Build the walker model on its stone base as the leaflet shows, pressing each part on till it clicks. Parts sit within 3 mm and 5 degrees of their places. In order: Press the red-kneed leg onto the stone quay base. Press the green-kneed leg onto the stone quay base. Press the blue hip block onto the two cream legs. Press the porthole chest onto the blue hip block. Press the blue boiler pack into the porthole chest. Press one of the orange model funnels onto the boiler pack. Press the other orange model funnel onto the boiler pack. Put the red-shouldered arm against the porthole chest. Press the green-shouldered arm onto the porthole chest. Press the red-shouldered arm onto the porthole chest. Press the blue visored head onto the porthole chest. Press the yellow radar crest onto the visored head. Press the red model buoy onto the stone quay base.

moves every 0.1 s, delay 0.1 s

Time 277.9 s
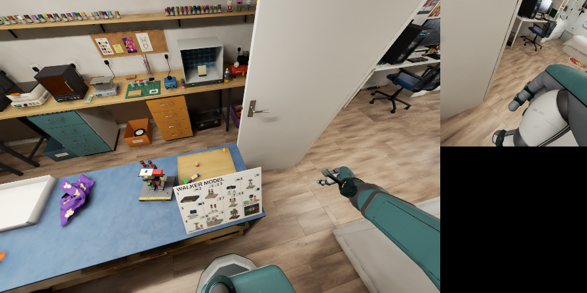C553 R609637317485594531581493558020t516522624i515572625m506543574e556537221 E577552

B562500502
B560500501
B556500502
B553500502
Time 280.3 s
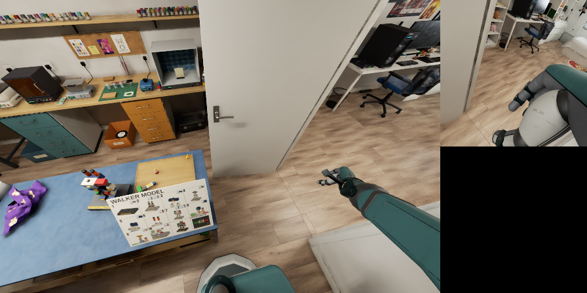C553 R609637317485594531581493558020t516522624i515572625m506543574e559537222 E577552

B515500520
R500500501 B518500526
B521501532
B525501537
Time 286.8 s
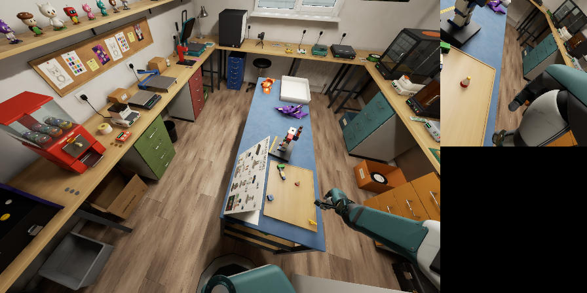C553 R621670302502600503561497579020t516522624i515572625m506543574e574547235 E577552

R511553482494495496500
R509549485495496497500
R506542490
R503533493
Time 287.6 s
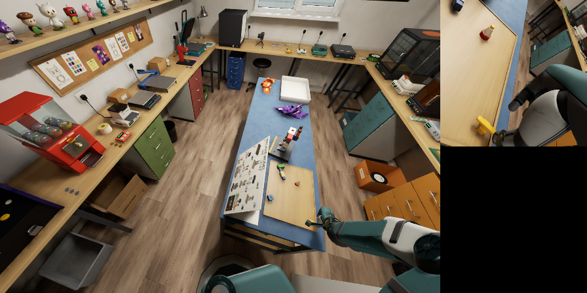C553 R627702292509599493555501583020t516522624i515572625m506543574e589566248 E577552

R500502500
R501510500
R501520500
R501527500500501500500
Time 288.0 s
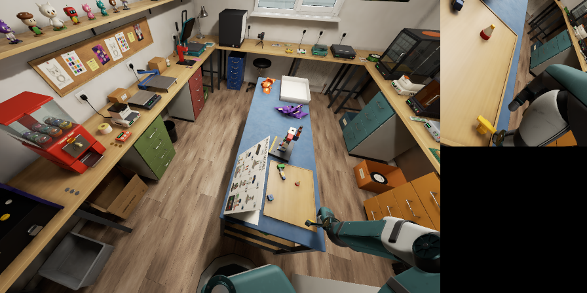C553 R627703292509599493555501583020t516522624i515572625m506543574e590567248 E577552

R501528500
R501525499
R501518499
R500510499
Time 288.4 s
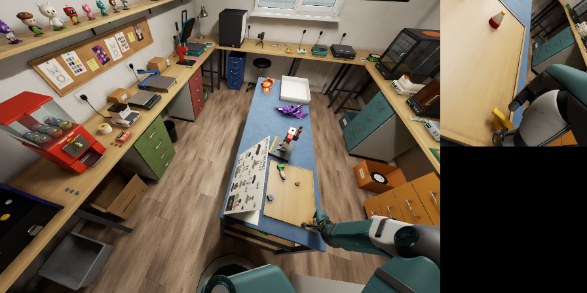C553 R627714292508599493556501583020t516522624i515572625m506543574e594576252 E577552

R500503500
hold
hold
R500500502500500500500
R500500503t500505500i500495500
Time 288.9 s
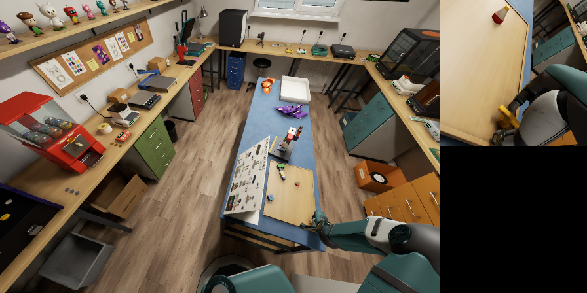C553 R627717292509599493556501583020t516522624i515572625m506543574e595579253 E577552

hold
Rt500505500i500495500
Rt500505500i500495500
Ri500495500
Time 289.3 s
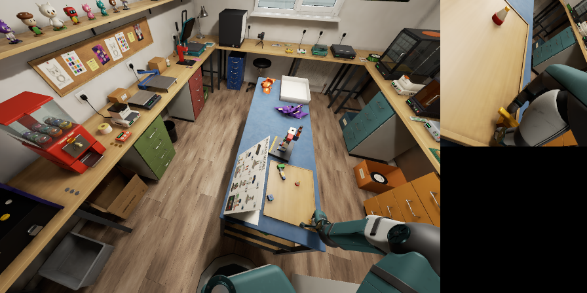C553 R627717293508599493556501583014t516527624i515567626m506543574e595579254 E577552

Rt499504500i500495500
Rt499504500i500494500
Rt499505500i500494500
Rt500501499i500498499
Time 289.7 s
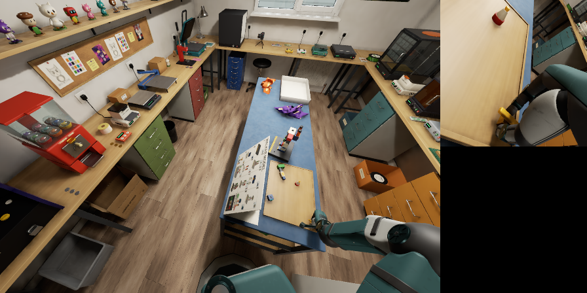C553 R627717293508599493556501583007t515531625i515562626m506543574e595579254 E577552

Rm500500499
hold
hold
Rm500500499
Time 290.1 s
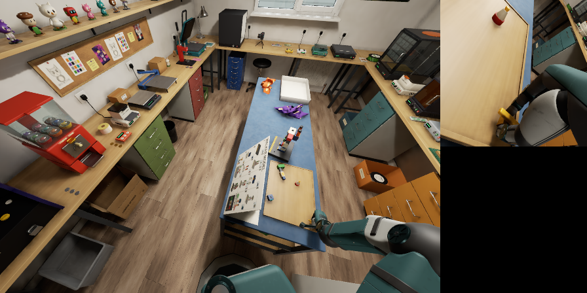C553 R627717293508599493556501583007t515530624i515561625m506544573e595579254 E577552

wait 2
R502496507500499500500
R504492516500498500500
R507492527500497500500
R509494537500497500500
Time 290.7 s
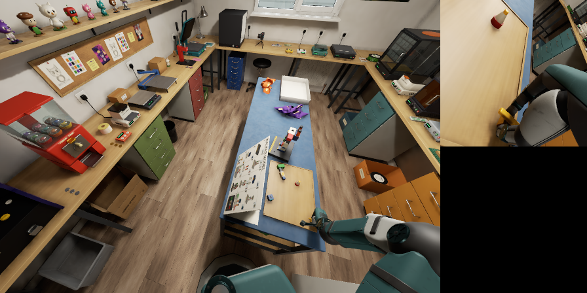C553 R628716296509599493554501584007t515530624i515561625m506544573e594578254 E577552

R512496545500496500500
R513497550500496500500
R513498552501496500500
R513499553501496500500
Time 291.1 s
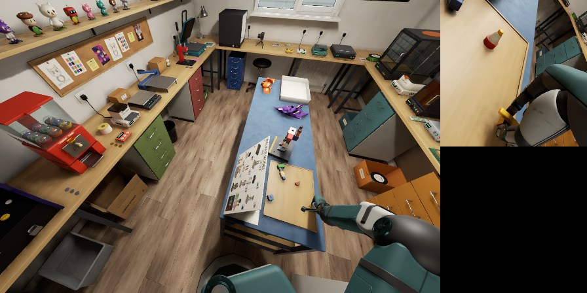C553 R633714314509599493550502587007t515530624i515561625m506544573e592583258 E577552

R513500553501496500500
R514501553501497500500
R513502550501497500500
R511503546501497499500
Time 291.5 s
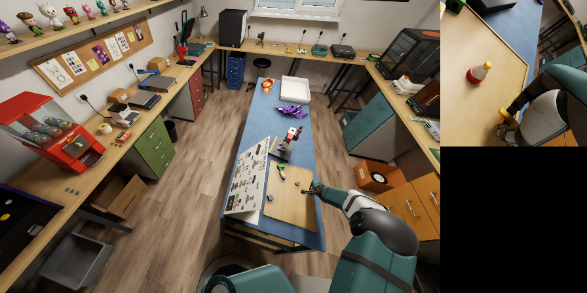C553 R639714336509599494545502589007t515530624i515561625m506544573e591594264 E577552

R510504540501497499500
R508505533
R506507524501499500500
R504507516
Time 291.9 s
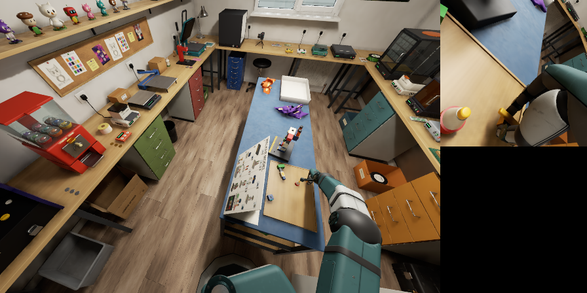C553 R643715353509599494542501591007t515530624i515561625m506544573e590611268 E577552

R502505508
hold
Rt501502500
hold
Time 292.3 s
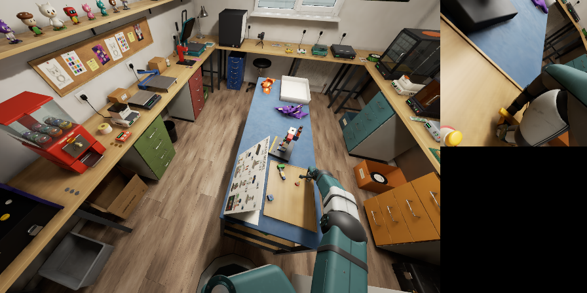C553 R644718357509599495542501591007t515530624i515561625m506544573e590618269 E577552

hold
R501500500502505503500
R502501500504511507500
R503501499506516510500
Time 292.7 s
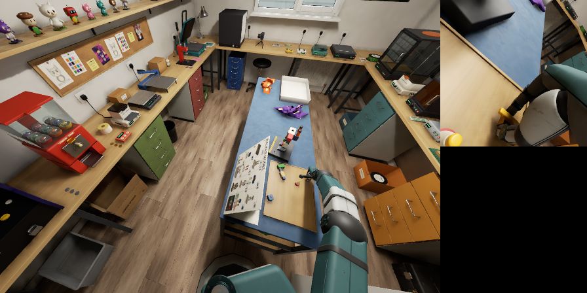C553 R644717357506600496546501589007t515530624i515561625m506544573e590618269 E577552

R503501498508519511500
R503501497509521512500
R503501497511522512500
R502501497512522511500
